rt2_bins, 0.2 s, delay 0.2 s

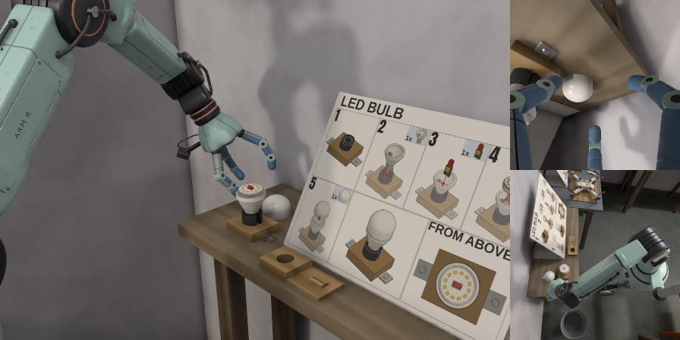R 563 172 72, 38 -31 -87, 89 39 25, 90, tips 0 -53 146, 46 26 146, -46 26 147. Camera -76 -723 520, 55 75 -37, 79 -61 -5

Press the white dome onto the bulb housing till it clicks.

0 131 124 129 128 128 100 93 128 128 128 128 128 128 128 128 128
